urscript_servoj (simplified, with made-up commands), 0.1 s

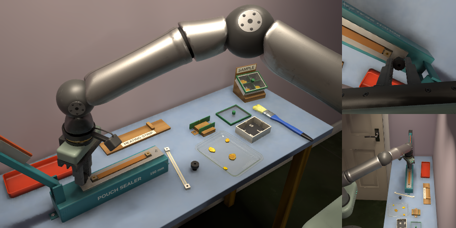R joints -16 67 50 68 -53 62 -146, 546 444 88, 6 6 -100, -57 82 1, 22. Torso joints 473. Camera -42 614 685, 66 -48 -58, -58 -81 1
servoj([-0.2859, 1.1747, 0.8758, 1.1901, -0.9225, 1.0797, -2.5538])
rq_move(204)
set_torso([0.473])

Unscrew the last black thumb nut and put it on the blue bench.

servoj([-0.2920, 1.1364, 0.8676, 1.2024, -0.8957, 1.0969, -2.4659])
rq_move(230)
